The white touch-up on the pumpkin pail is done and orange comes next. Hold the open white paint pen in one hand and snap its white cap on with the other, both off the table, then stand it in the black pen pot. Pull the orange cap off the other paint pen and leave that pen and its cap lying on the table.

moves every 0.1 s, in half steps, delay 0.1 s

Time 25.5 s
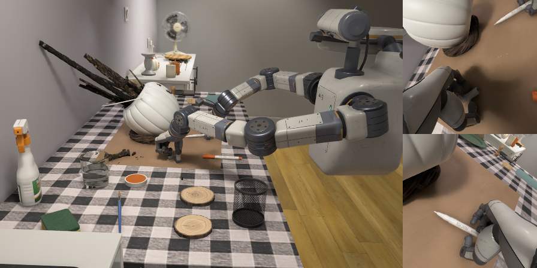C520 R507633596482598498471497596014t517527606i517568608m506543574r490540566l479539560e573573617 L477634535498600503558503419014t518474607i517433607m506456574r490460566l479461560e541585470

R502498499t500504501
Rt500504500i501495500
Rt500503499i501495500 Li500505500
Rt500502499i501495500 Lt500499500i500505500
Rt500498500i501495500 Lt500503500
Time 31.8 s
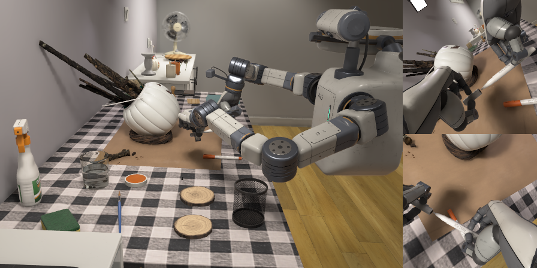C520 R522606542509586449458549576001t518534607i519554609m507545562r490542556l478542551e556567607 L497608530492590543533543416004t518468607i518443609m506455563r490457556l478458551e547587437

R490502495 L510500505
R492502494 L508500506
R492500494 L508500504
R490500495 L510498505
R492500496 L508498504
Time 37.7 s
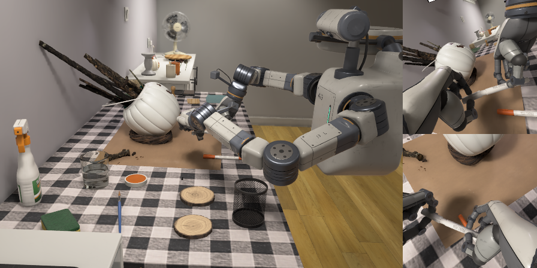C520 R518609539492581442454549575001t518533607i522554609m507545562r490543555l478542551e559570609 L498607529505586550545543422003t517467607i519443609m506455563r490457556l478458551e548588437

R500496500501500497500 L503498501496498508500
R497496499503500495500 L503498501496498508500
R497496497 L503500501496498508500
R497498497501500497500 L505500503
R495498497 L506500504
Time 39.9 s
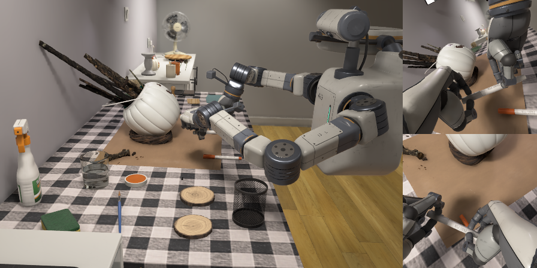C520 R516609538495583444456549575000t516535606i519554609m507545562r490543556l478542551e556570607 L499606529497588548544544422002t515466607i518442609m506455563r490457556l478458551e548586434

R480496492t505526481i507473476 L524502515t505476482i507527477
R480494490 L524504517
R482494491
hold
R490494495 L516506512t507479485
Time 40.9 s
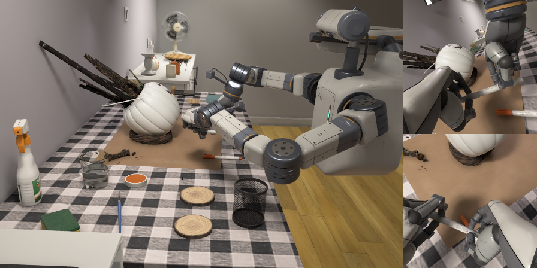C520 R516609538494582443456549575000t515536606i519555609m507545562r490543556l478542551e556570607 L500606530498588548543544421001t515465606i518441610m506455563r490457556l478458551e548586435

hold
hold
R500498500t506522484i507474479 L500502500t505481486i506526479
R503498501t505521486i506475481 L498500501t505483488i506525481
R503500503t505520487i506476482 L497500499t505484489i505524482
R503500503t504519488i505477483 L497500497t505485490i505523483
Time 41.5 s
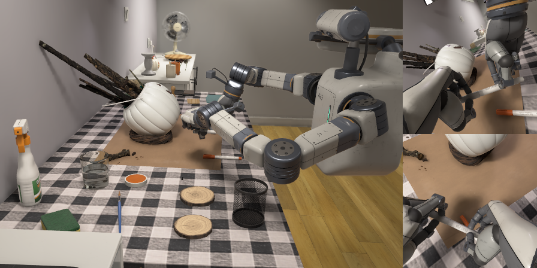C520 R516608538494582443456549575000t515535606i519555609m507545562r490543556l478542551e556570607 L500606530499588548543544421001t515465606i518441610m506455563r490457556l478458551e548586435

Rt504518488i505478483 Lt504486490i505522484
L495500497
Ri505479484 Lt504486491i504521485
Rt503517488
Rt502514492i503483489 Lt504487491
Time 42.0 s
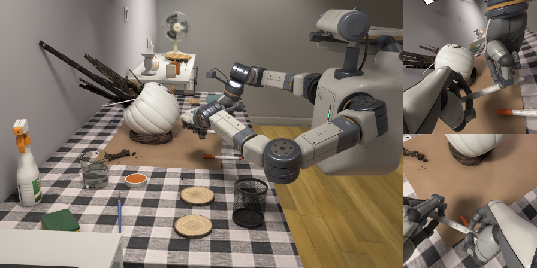C520 R516608538494582443456549575000t516535606i519554610m507545562r490543556l478542551e556570607 L500606530499588548543544421002t515465606i519442610m506455563r490457556l478458551e548586435

Rt501505498i501494497
Rt500499500i500501500 Li504520485
Rt500497500i500503500
Rt500495500i500504499
Rt500488500i499514497m500499505r500500503l500498504
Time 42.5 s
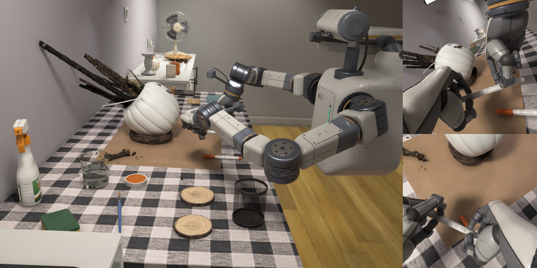C520 R517608538494582443456549575006t516531607i519558610m507545562r490543556l478542551e557570607 L499606530499588548543544421000t517464603i518442610m506455563r490457556l478458551e548586435

Rt501491501i499512498m500498507r500499504l500499503 Lt502490495
Rt501497500i499508499m500499508r500498507l501498506 Lt501492497i504518487
Ri499501500m500500507r500499504l500500503 Lt500496499i503514490m500499499r500499499
Rr500500504l500500503 Lt499500500i502511492l500500499
Rm500500503r500500502l500500502 Li502510493
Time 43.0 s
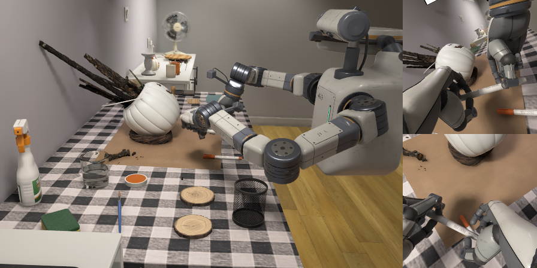C520 R516608538494582443456549575016t517525607i517568608m507544573r490541563l478540557e557570607 L499606530499588548543544421001t517465604i519445608m506454562r490457555l478458550e548586435

Rr500500502 Lt500498499
Rr500500502 Lt500494498i502511495l501500500
Rr500500502l500500501 Lm500501501
Lt500493497i502512494
Rt501501499r500499501l500499501 Lt500491496i501513492
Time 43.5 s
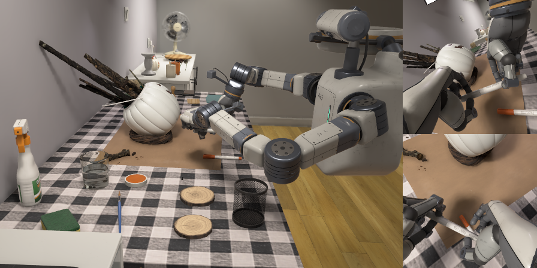C520 R516608538494582443456549576015t517525607i517568608m507544574r490541566l478540559e557570607 L499606530499588548543544421000t517465605i518445609m506455563r490456555l478458550e548586435

hold
R503496503l501499501 Lt500492496
R505492509t500501500 L499502498
R510484518 L501504497
R514476523 L501506496i501512492
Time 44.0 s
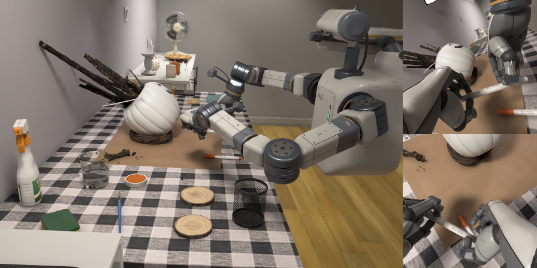C520 R518607540494582443456549576015t517526606i517568608m507544574r490540566l479539560e558569609 L499607530499588548543544421000t515465605i520445609m506455563r490456555l478458550e548587435

R518474524499506498500e520482517 L501500489499502503500t501493497
R517480522501512496500 L501492483497502505500
R516490516503520495500 L505476469494502508500
R513500508504528492500 L509458455492504513500
R514504504503534491500 L511444444490504516500
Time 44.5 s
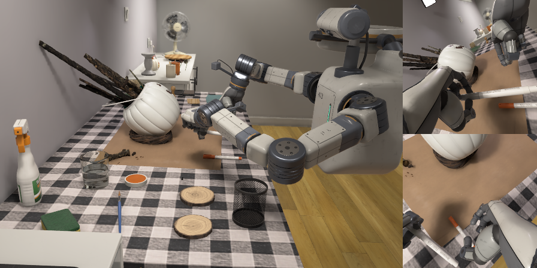C520 R522602545489583446470549582014t517526607i517568608m507544574r490540566l479539560e561566610 L500602523493589544539543418000t514465605i521446609m506455563r490456555l478458550e550583430

R513506502503534489500e482490485 L513442441491504518500e509482476
R512508505505536488500e485478486 L511438438489504518500t503492496i500512492e521468460
R511506503505536490500e487470487 L511440438489506518500e523458459
R513506502503534491500e490474488 L512438439489506518500
R513506502503534489500e489476487 L512438439489506518500t504491496i502513492
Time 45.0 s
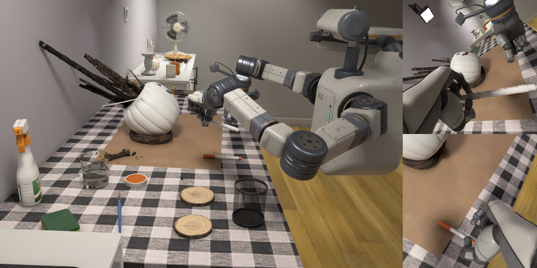C520 R525604546480587454503547588014t517526607i517568608m507544574r490540566l479539560e557561607 L503585506479591536528541413000t514465605i519446609m506455563r490456555l478458550e556575419

R511506503505536488500e489472485 L512440439489504518500
R511506503505534490500e491472486 L512444439489504518500
R511506503503534491500e493484490 L517456442487506519500
R511506503503536491500e491492490 L520472443488506521500
R511506503503536489500e495482491 L523486442486506523500
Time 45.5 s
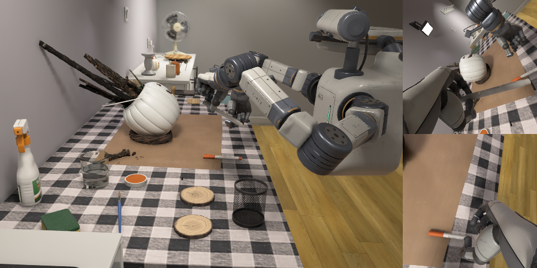C520 R528606548475590465537542583014t517526607i517568608m507544574r490540566l479539560e554555603 L506572489464589528516535408000t515466606i518445610m506455563r490456555l478458550e564569411

R511506503503534489500e494484489 L528500443485508526500
R512506505505534490500e493494492 L529504447483508526500
R511508503505536490500 L528504445483506526500
R509506503503536491500 L527506445485506526500
R509506503503534491500 L527506445485508526500
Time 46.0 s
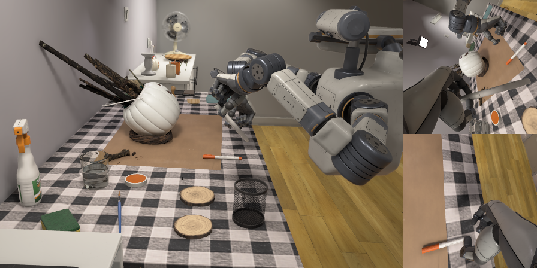C520 R531608549474594477566535566014t517526607i517568608m507544574r490540566l479539560e552553601 L513572473443580518502524403000t516466606i518445610m506455563r490456555l478458550e580570401

R511508503503534489500 L529506447485508526500
R511506503503534489500 L528506445485506526500
R509506503503534491500 L528506445485506526500
R509506503505536490500 L528506445483508526500
R511506503505534490500 L527506447485508526500
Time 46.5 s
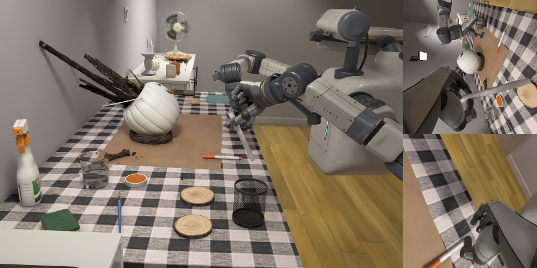C520 R535610550478597490589524539014t517526607i517568608m507544574r490540566l479539560e552555600 L521573456424564511491507401000t516466606i518445610m506455563r490456555l478458550e603566396

R509506501503532491500 L524506450487508525500
R507506502502526493500 L520504458488506521500
R505504503501518496500 L512502473492504513500
L506502486496502508500
R500500500499502498500 Lt501489495
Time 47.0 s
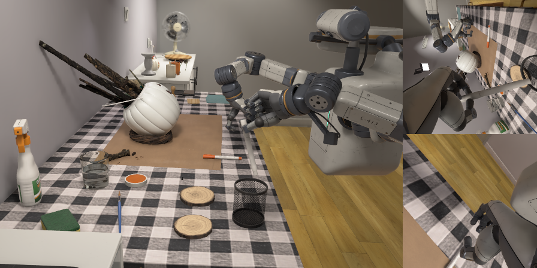C520 R536611551481598495595519523014t517526607i517568608m507544574r490540566l479539560e552556601 L525573448416554510487498401000t516465606i518445610m506455563r490456555l478458550e619561397

hold
R500500500500500500500 L500500500
hold
hold
L501510502
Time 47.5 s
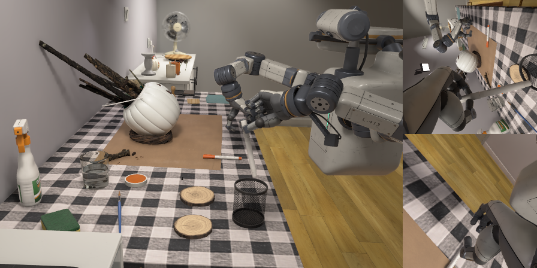C520 R536611551482598495596519523014t517526607i517568608m507544574r490540566l479539560e552556601 L525574448416554510487498401001t515466606i518445610m506455563r490456555l478458550e619561398

L501522502
L501540504
L501556504
L501564504
L500566506
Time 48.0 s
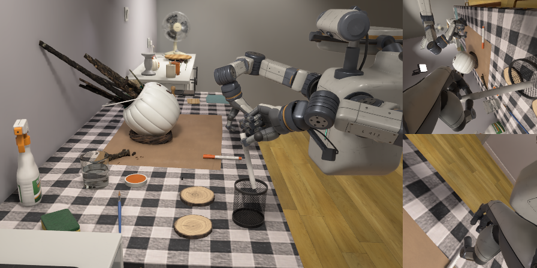C520 R536611551482598495596519523014t517526607i517568608m507544574r490540566l479539560e552556601 L525587449416554510487498401000t514466606i518445610m506455563r490456555l478458550e622560398

L500564506
L502560506
L501550504
L501538504
L501530504
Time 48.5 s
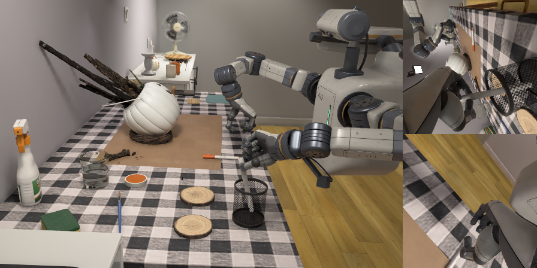C520 R536611551482598495596519523014t517526607i517568608m507544574r490540566l479539560e552556601 L525600450416554510487498401000t514465606i518445610m506455563r490456555l478458550e621561398

L501524502
L501518502
L500510500
L500504500
hold
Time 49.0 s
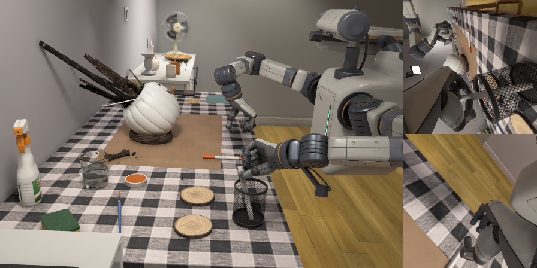C520 R536611551482598495596519523014t517526607i517568608m507544574r490540566l479539560e552556601 L525604450416554510487498401000t514465606i518445610m506455563r490456555l478458550e620562398

L500500500
hold
hold
hold
Lt502492496i502511494
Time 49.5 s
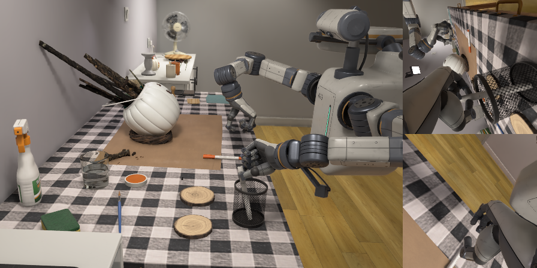C520 R536611551482598495596519523014t517526607i517568608m507544574r490540566l479539560e552556601 L525604450416554510487498401000t514465606i518445610m506455563r490456555l478458550e620562398

Lt501498499i501504498
Lt500501500i500499500
Lt500504500i500497500
Lt499506500i499495499
Lt500516500i498482497m500501505r500502504l501502502
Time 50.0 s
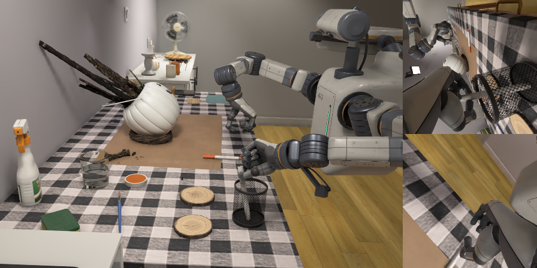C520 R536611551482598495596519523014t517526607i517568608m507544574r490540566l479539560e552556601 L525604450416554510487498401007t514470606i518441610m506455563r490456555l478458550e620562398

Lt501510500i498486498m500502507r500501503l501502505
Lt502504500i499491498m500501509r500501505l501503505
Lt502498500m500500506r500501503l500501506
Lt502498500m500499504r500503504
Lm500500502r500502504
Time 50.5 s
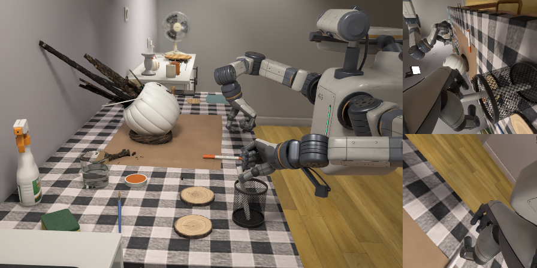C520 R536611551482598495596519523014t517526607i517568608m507544574r490540566l479539560e552556601 L525604450416554510487498401019t516477606i517429608m506456573r490460562l478461558e620562398

Lr500501505l500500502
Lm500500501r500500502
Lr500500502
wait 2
R500492500e499486498 L500492500e502496499
R500478500e499472498 L500478500e502484499
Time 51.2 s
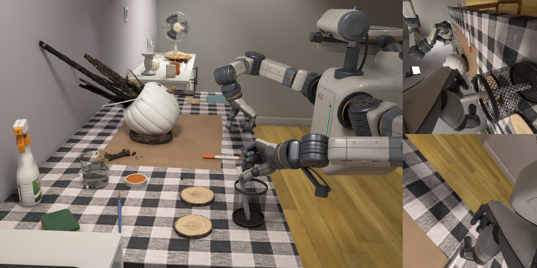C520 R536611551482598495596519523014t517526607i517568608m507544574r490540566l479539560e552555601 L525604450416554510487498401019t517477606i517429608m506456574r490460566l478461559e620561398

R500464500e500462500 L500466500e500466500
R500456500e500456500 L500456500e500456500
R500446500e502450499 L500446500e503452501
R500452500e502456499 L500450500e503458501
R500462500e500464500 L500462500e500466500
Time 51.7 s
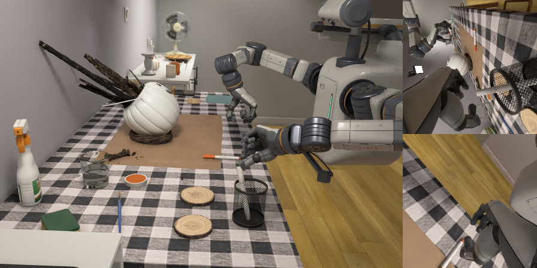C520 R536598551482598495596519523014t517526607i517568608m507544574r490540566l479539560e552543601 L525591450416554510487498401019t517477606i517429608m506456574r490460566l478461559e621550398

R500466500e498466501 L500466500e500464500
R500460500e500460500 L500460500e500458500
R500460500e500460500 L500460500e500460500
R500460500e500460500 L500460500e500462500
R500462500e500460500 L500462500e500462500
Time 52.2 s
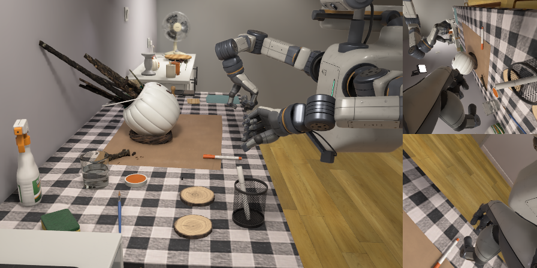C520 R536587551482598495596519523014t517526607i517568608m507544574r490540566l479539560e552533601 L525581450416554510487498401019t517477606i517429608m506456574r490460566l478461559e621540398

R500462500e500460500 L501462502e500460500
R500470500e498464501 L500470500e497460499
R500484500e498478501 L500484500e498472501
R500496500
hold
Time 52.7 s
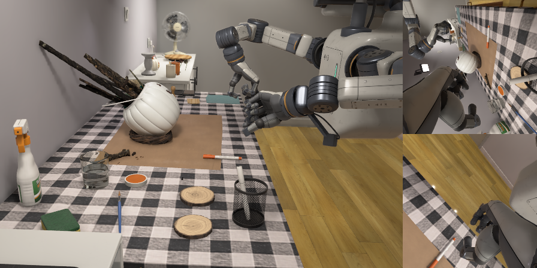C520 R536581551482598495596519523014t517526607i517568608m507544574r490540566l479539560e552525601 L525575450416554510487498401019t517477606i517429608m506456574r490460566l478461559e620532398

hold
hold
L498500501t500499500i500501500
R499502498500506500500 L496504508499500498500t500498500i500502500
R499506498498512501500 L495508518498500494500t501495499i501505499m500500498r500499498l501500499
R497516497496520499500 L494516533499500490500t500498499i500502499m499500500r500499500l501500500
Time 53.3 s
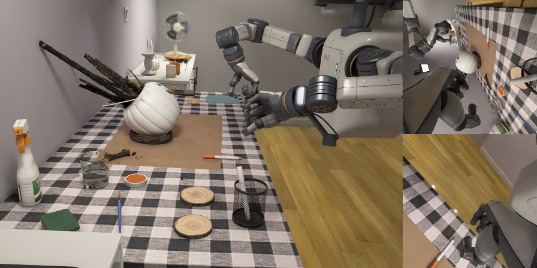C520 R536581551482598496596519520014t517526607i517568608m507544574r490540566l479539560e552526601 L525575451417555509487498401017t517476606i517430608m506456574r490460566l478461559e618532397

R497522497496528499500 L490524547500498485500t500495498i501505498m500500498r500499498l501500499
R496526495496532499500 L487530552500498481500t500501500i500501500m500500501r500500501l500500501
R498528492493534498500 L489530556500498479500t500497499i501505499m500500499r500500499l500500499
R498528492493536498500 L487530557500496479500t500502502i499498502m500500502r500500501l500500501
R498528494493536498500 L487530557500496481500t500501501r500500501
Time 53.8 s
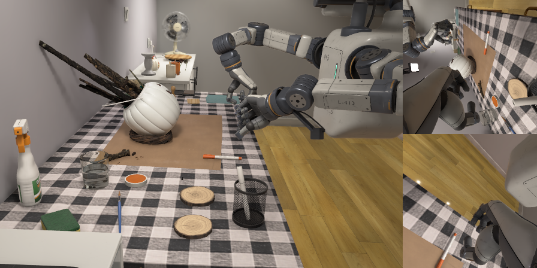C520 R535589549481598496598518488014t517526607i517568608m507544574r490540566l479539560e554530604 L522584467428569508488499401010t517471605i518435606m506457573r490460565l479461559e601541396

R498528494493534498500 L486528555500496481500i499497501
R498528494493534498500 L489530556500496481500i500499500
R498528494494534500500 L487530559500498479500
R498526494494534500500 L487530557500498481500
R498526494493534498500 L487530557500498481500
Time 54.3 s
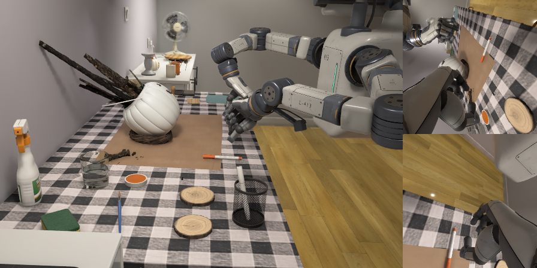C520 R535597547481598497588515456014t517526607i517568608m507544574r490540566l479539560e558534608 L519593483442581507490501401014t517473606i517432608m506457574r490460566l479461560e582553403

R496528495493534498500 L489530558500498481500
R496530495493534498500 L487532559500498481500
R498530494493536498500 L487532559500498481500
R498528494494534500500e517506513 L489530556498498482500
R498528494494534500500e516504512 L487530559498498482500
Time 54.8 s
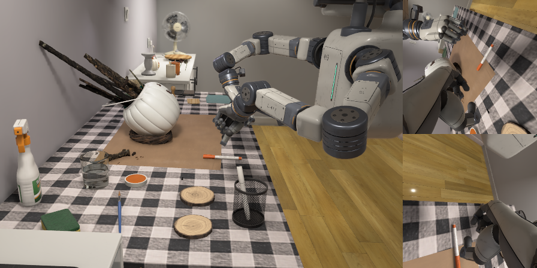C520 R534605546482598497569511428014t517526607i517568608m507544574r490540566l479539560e563538612 L517602499457590505492502400014t517473606i517432608m506457574r490460566l479461560e565562415

R498526494493534498500 L487530559500498481500
R496528495493534498500 L487532559502498480500
R498528494494534500500 L487532559500498481500
R498528494494534500500 L487532557500498481500
R498528492493536498500 L487530559500498481500
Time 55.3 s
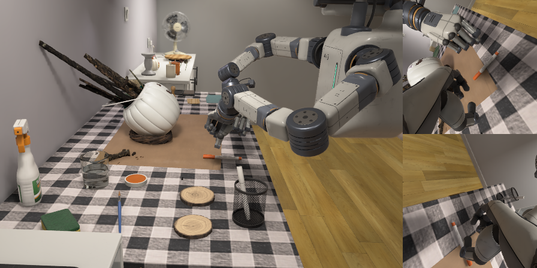C520 R534612544482598497545506411014t517526607i517568608m507544574r490540566l479539560e567540615 L514610513473596504494503400014t517473606i517432608m506457574r490460566l479461560e554567432

R498528494493534498500 L489530556500498481500
R498528494494534500500 L487532559500498481500
R498528494494534500500 L487532559500498481500
R498526494493534498500 L488530554500500481500
R498524494493530498500 L489528550501500483500
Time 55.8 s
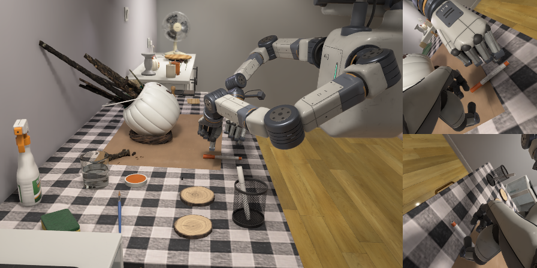C520 R533620543482598497514500401014t517526607i517568608m507544574r490540566l479539560e570543616 L511619529491600503497503400014t517473606i517432608m506457574r490460566l479461560e548570451

R499518496496522499500 L492522540500498487500
R499510496496514501500 L495514525500498494500
R499506498498508501500 L497506509501500497500
hold
R500500500
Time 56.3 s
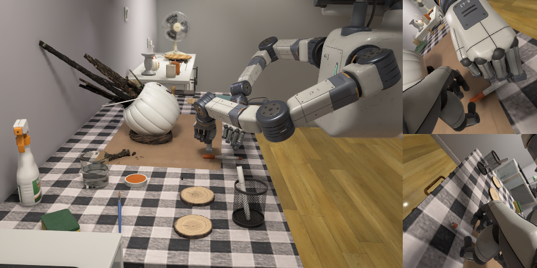C520 R533623542482598497497496400014t517526607i517568608m507544574r490540566l479539560e571544616 L510624536500600503497503400014t517473606i517432608m506457574r490460566l479461560e547571460

L500500500
R500500500 L500502500
R501510496 L499510504500498500500
R503520491500498500500 L499522509
R505528490 L497532511500498500500e500504515
R505532490e479508488 L497536511500498500500e503506516
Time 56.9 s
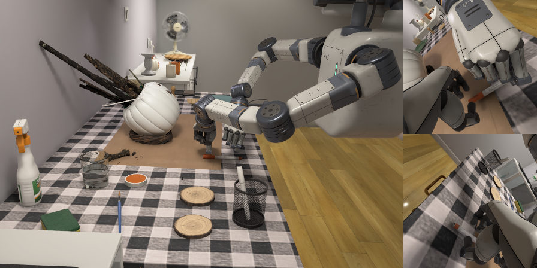C520 R533627540482598497499496400014t517526607i517568608m507544574r490540566l479539560e569546615 L510628538500600503499503400014t517473606i517432608m506457574r490460566l479461560e548572462

R504532494 L497532505500498500500
R499526498 L501526502
R500522500 L500520500
R500516500 L500516500
hold
